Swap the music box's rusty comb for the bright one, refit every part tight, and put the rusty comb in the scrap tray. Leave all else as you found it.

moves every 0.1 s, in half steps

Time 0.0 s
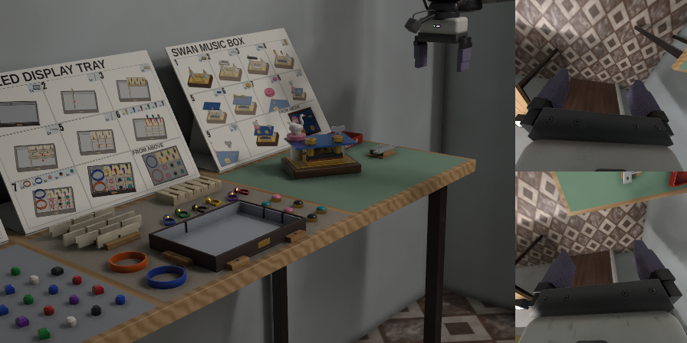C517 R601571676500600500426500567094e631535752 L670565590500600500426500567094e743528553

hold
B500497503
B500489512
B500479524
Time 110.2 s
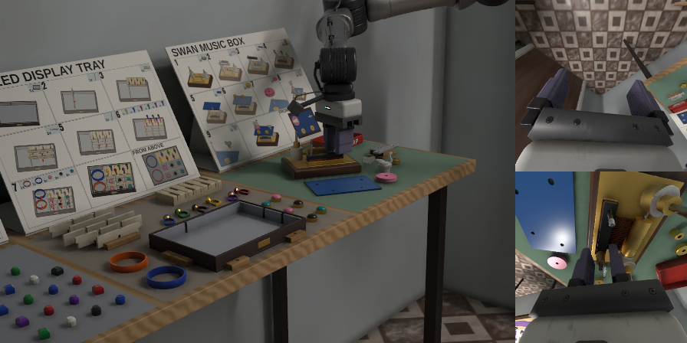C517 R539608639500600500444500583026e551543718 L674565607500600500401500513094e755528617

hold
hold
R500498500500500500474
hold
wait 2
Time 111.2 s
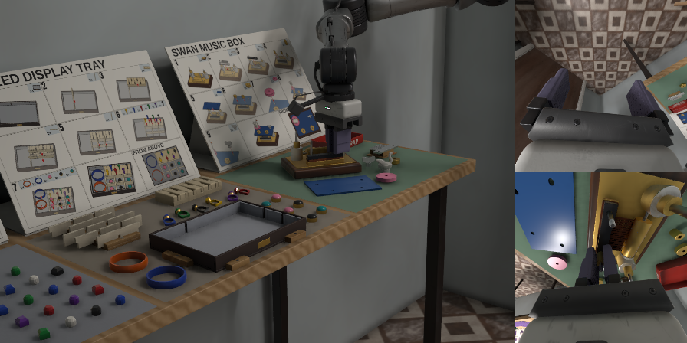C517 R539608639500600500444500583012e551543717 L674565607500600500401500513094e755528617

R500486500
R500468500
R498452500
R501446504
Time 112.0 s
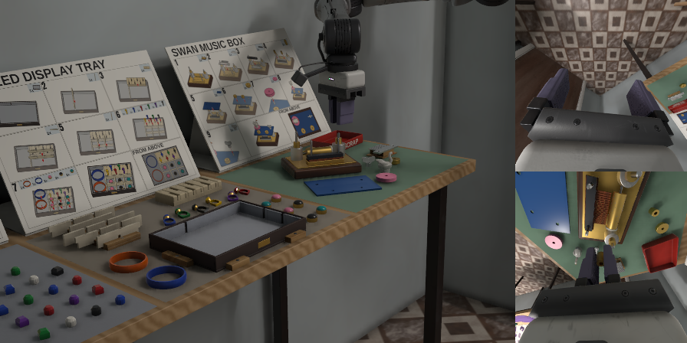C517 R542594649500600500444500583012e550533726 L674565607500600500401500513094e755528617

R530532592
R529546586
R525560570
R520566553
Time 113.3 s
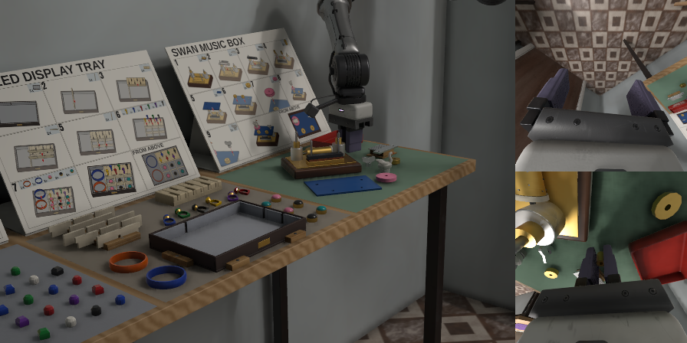C517 R549617669500600500444500583012e550524736 L674565607500600500401500513094e755528617

R500518500500500500514
hold
hold
hold
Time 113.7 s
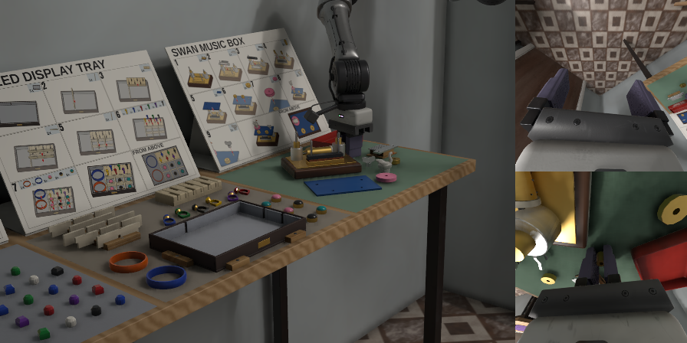C517 R549619669500600500444500583012e550525735 L674565607500600500401500513094e755528617

hold
hold
hold
hold
R500484500
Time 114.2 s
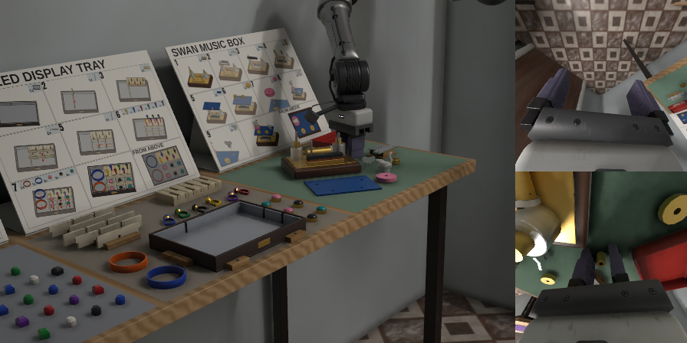C517 R549619669500600500444500583026e550525735 L674565607500600500401500513094e755528617

R500464500
R495436495500502500500
R490418484500506500503
R479418461500512500500
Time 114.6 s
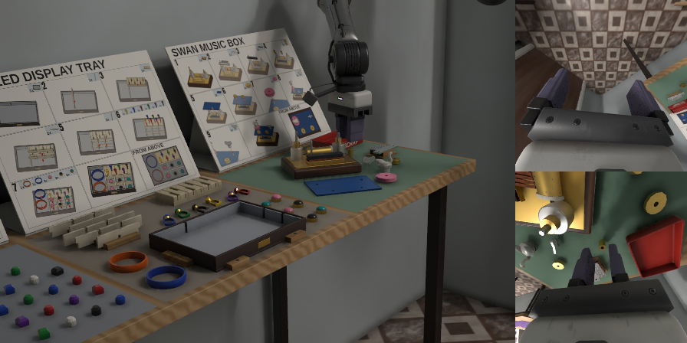C517 R549609668500600500445500584026e550519738 L674565607500600500401500513094e755528617

R469430439500518500500
R458452421500524500500
R452474412500526500500
R452494412500526500500
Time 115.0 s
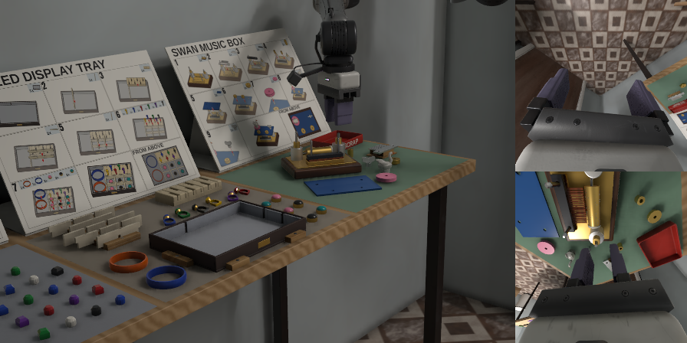C517 R540595651500600500461500592029e549529730 L674565607500600500401500513094e755528617

R458504419500524502500e506568425
R469510439500520502500
R479508460500514502500
R488506482
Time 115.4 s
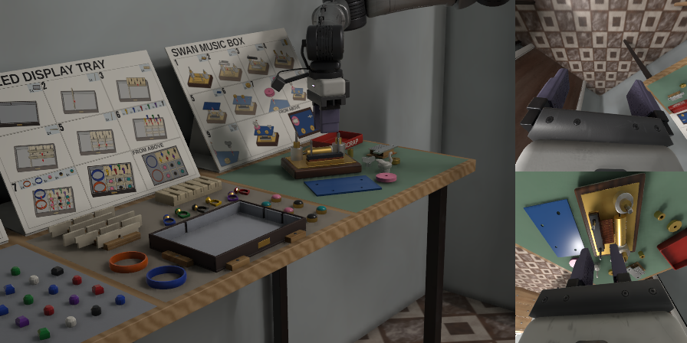C517 R532596638500600500475500597029e551540717 L674565607500600500401500513094e755528617

hold
R500502498
hold
R500502500
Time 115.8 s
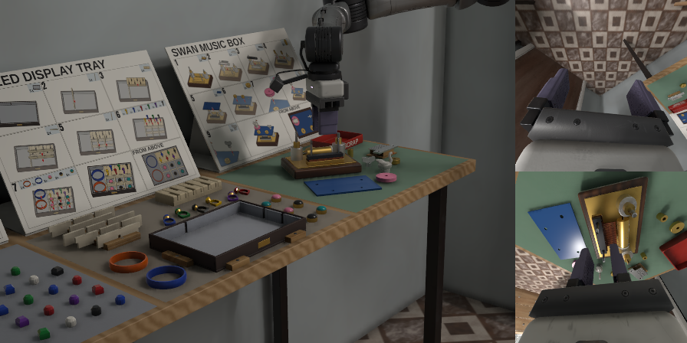C517 R532597637500600500475500597029e551541716 L674565607500600500401500513094e755528617

R500512500
R500524500
R500534500
R500538500
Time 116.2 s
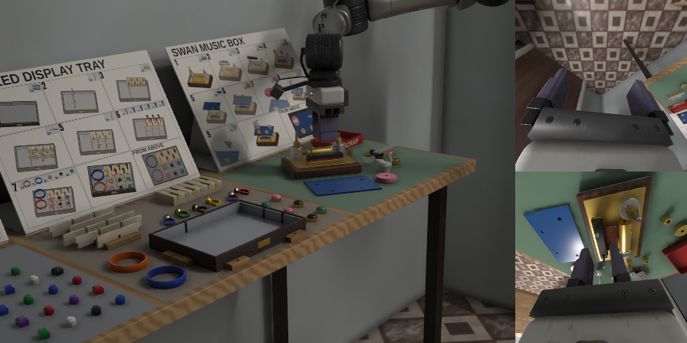C517 R532601637500600500475500597029e551543715 L674565607500600500401500513094e755528617

R500540500
R500538500
R500530500
R500518500
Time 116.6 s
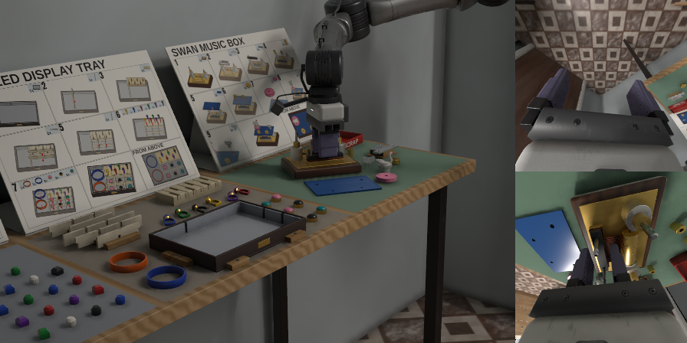C517 R532609637500600500475500597029e552546714 L674565607500600500401500513094e755528617

hold
hold
R500500500498500500471
hold
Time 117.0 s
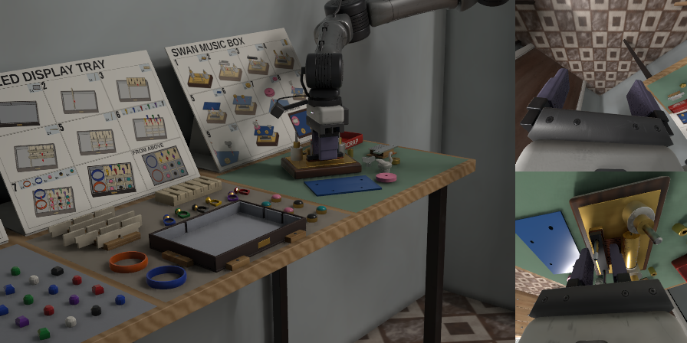C517 R532610637500600500475500597029e552546714 L674565607500600500401500513094e755528617

hold
hold
hold
hold
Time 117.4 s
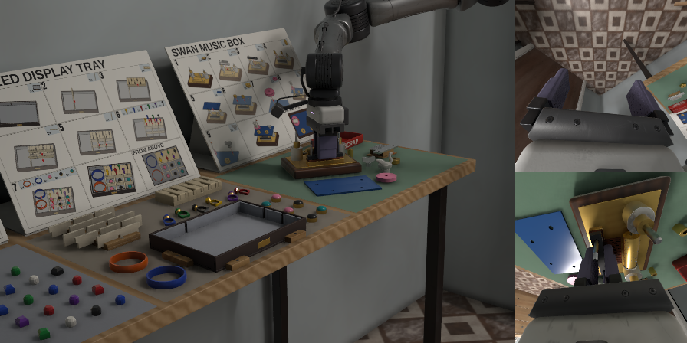C517 R532610637500600500475500597013e552546714 L674565607500600500401500513094e755528617

hold
hold
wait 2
R500484500
R500468500
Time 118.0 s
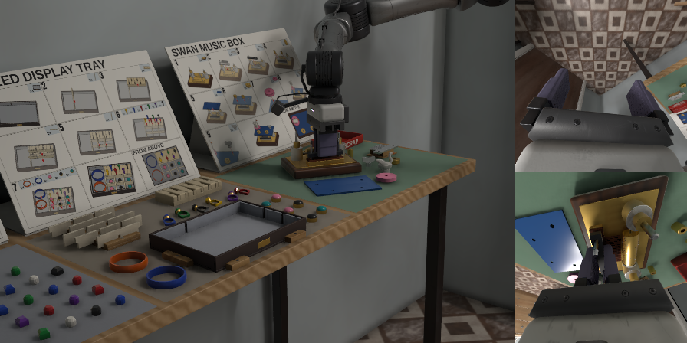C517 R532608637500600499475500597013e552545715 L674565607500600500401500513094e755528617

R498456500
R500450500
R502448500
R506454499
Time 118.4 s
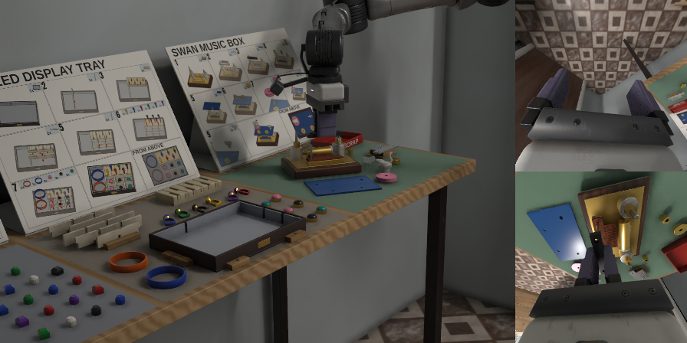C517 R532597637500600499475500597013e551542716 L674565607500600500401500513094e755528617

R526472496
R549494491
R573514488
R589526485
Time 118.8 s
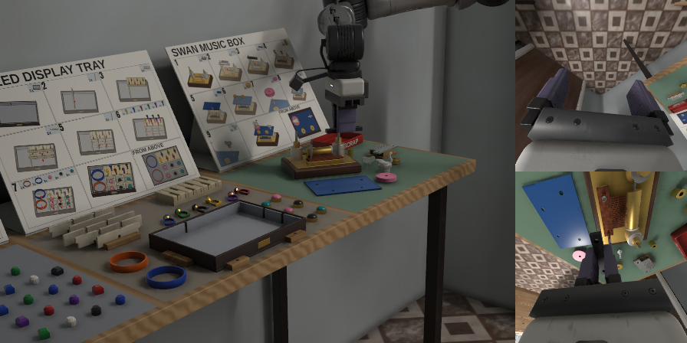C517 R544597635499600500475500597013e551541716 L674565607500600500401500513094e755528617

R595534484
R595538486
R595542486
R591546485502502498500e512530471
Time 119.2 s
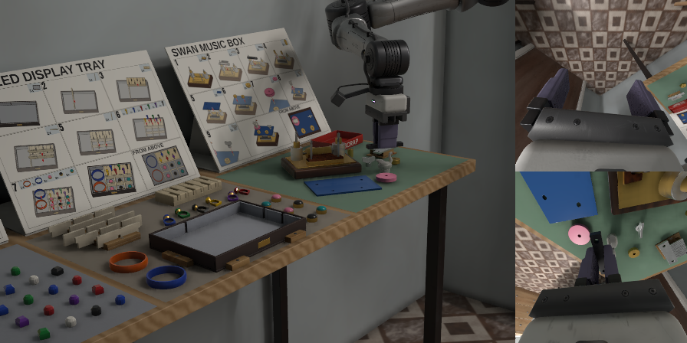C517 R565605632500600500476500597013e553547713 L674565607500600500401500513094e755528617

R583548486
R569546487
R547540492
R526532496
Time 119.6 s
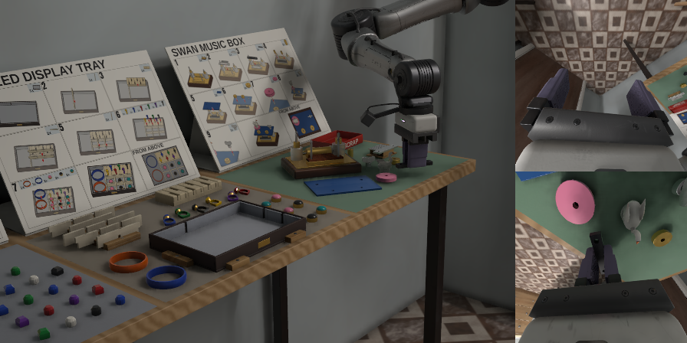C517 R579615629500600500476500597013e556554707 L674565607500600500401500513094e755528617

R510516500
hold
hold
R498508498
R500518498
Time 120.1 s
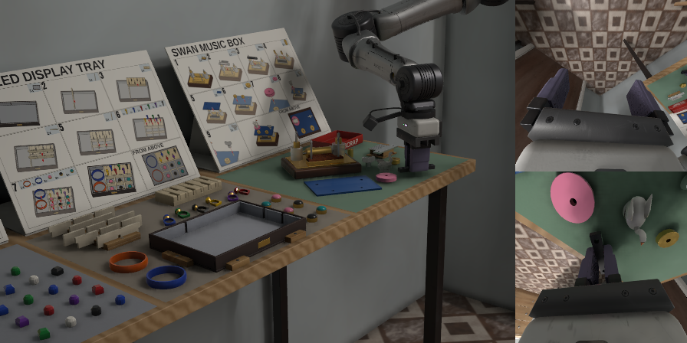C517 R579617629500600500476500597013e556556706 L674565607500600500401500513094e755528617

R500518500
R500512500498500500515
hold
hold
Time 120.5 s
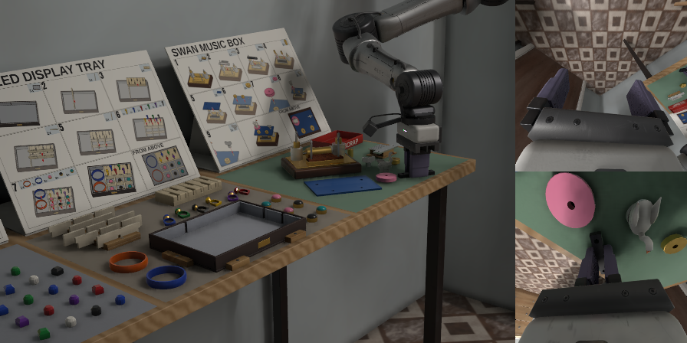C517 R579619629500600499476501597013e557557706 L674565607500600500401500513094e755528617

hold
hold
hold
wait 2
R500486500
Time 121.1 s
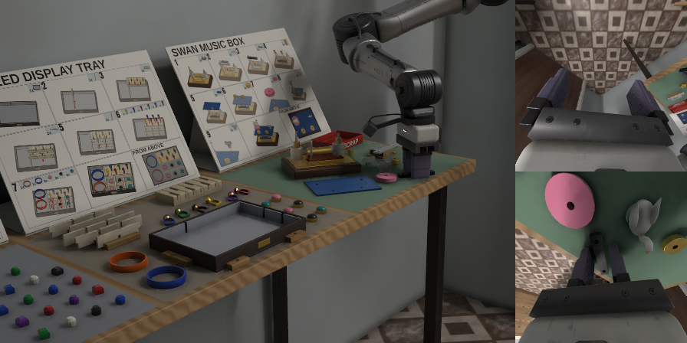C517 R579620629500600499476501597028e557557706 L674565607500600500401500513094e755528617

R500468500500500500540
R500442500500500500540
R496424501502496500540
R480418504502482502540
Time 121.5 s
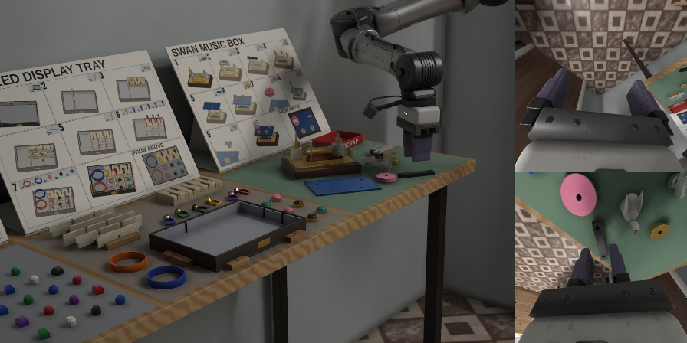C517 R579610629500600499476501597028e555552707 L674565607500600500401500513094e755528617

R462422506500464500540
R445438510500448500540
R433456510500436500540
R427472512500430500538
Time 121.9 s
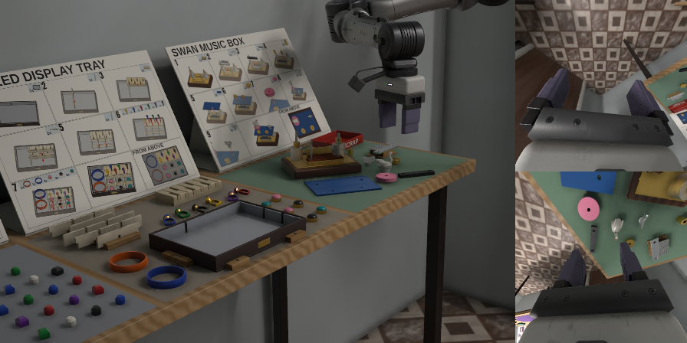C517 R568594631500600500442500581061e552544711 L674565607500600500401500513094e755528617

R425484512500428500500
R423492513500426500500
R423498513500426500500
R423504513500426502500
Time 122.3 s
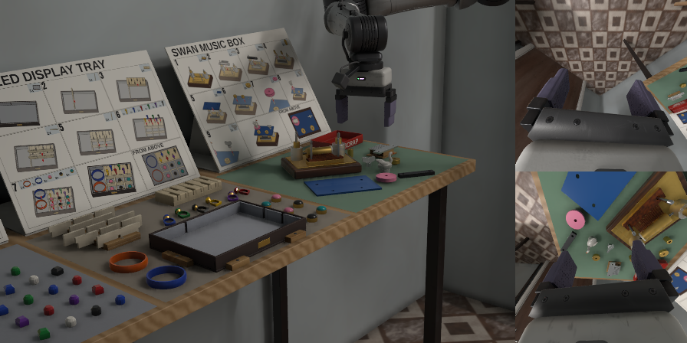C517 R551592634501600500408501538090e551540716 L674565607500600500401500513094e755528617

R425508512500426502500
R431512511500432500500
R439516509500440500500
R457518507500456502500
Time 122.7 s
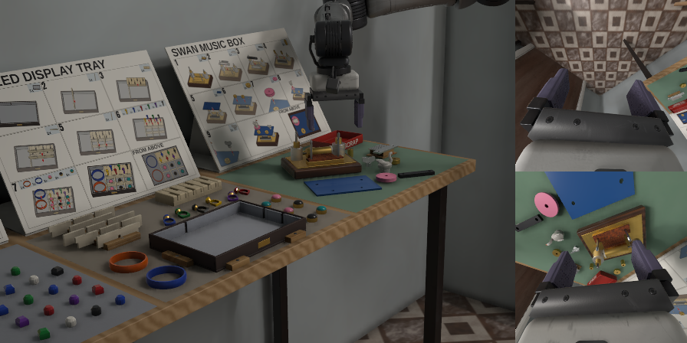C517 R535594636501600500401501488090e551540716 L674565607500600500401500513094e755528617

R475518505500474502500
R488512503500488500500
R496504501500496500500
hold
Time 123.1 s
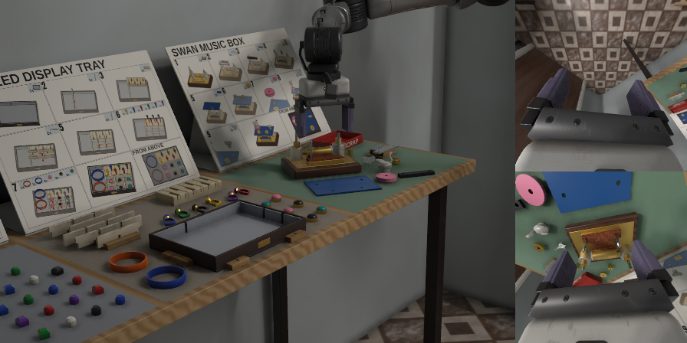C517 R532597637501600500403501475090e551541716 L674565607500600500401500513094e755528617

hold
R500510500
R500522498
R502536500
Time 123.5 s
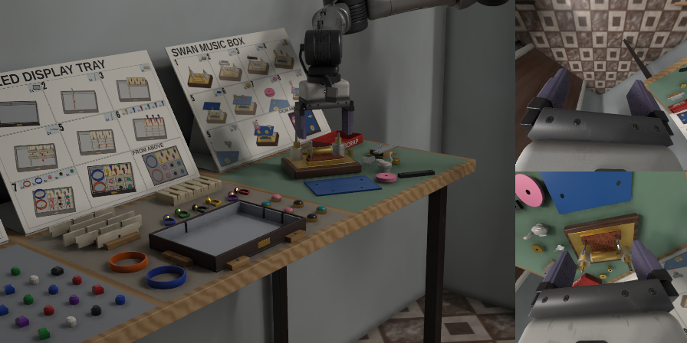C517 R532599637500600500403500475090e551542715 L674565607500600500401500513094e755528617

R500544500
R500546500
R500544500e503508493
R500532500
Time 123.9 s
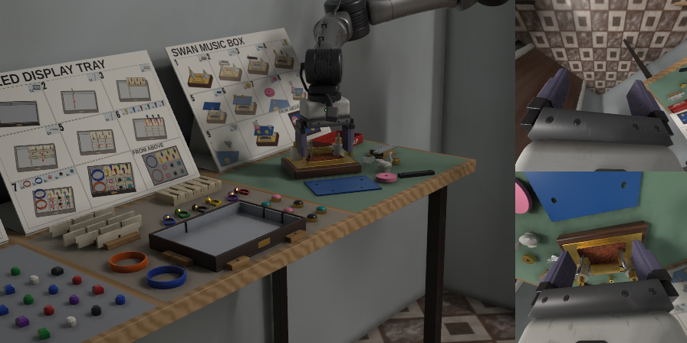C517 R532609637500600500403500475090e552545714 L674565607500600500401500513094e755528617

R500516500
R500506500
hold
R500500500500500500460
R500500500500500500460
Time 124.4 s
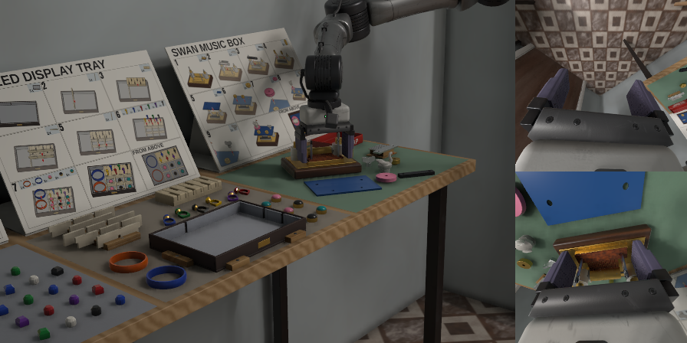C517 R532611637500600500403500475090e552545714 L674565607500600500401500513094e755528617

R500500500500500500460
hold
R500500500500500500460
R500500500500500500460
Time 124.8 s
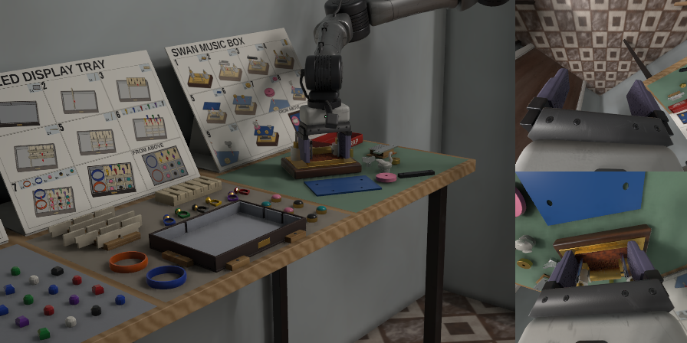C517 R532611637500600500403500475077e552545714 L674565607500600500401500513094e755528617

R500500500500500500490
R500500500500500500490
R500500500500500500490
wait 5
R500484500
R500466500
R498452500
